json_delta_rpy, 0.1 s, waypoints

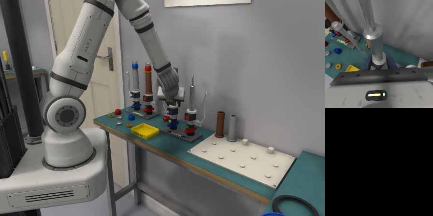R 478 290 133, 28 66 -70, 92 -39 0, 39. Camera 223 -719 499, 18 92 -35, 98 -20 0

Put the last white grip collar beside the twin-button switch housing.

{"arm": {"position": {"x": 0.2, "y": 0.1, "z": 0.3}, "rotation": {"roll": 0.8, "pitch": -0.1, "yaw": 0.0}, "grip": 0.46}}
